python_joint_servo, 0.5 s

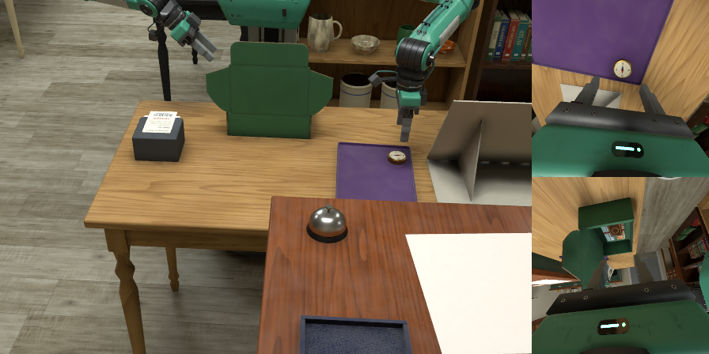R joints 88 55 -86 121 -64 54 -38, 476 -89 207, -6 70 -71, -99 -10 -1, 49. L joints 96 60 -102 85 93 -82 -61, 635 456 107, 1 0 -100, -100 -9 -1, 75. Torso joints 563. Base. Camera 2074 331 954, -80 -13 -58, -16 99 0
right.servo_j([1.544, 0.959, -1.501, 2.110, -1.124, 0.948, -0.658])
right.gripper.move(0.049)
left.servo_j([1.674, 1.051, -1.788, 1.481, 1.629, -1.435, -1.060])
left.gripper.move(0.075)
torso.move(0.563)
base.move(0.000, 0.000, 0.000)

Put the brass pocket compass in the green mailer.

right.servo_j([1.544, 0.959, -1.501, 2.111, -1.125, 0.947, -0.658])
left.servo_j([1.536, 1.024, -1.804, 1.460, 1.577, -1.297, -1.043])
left.gripper.move(0.069)
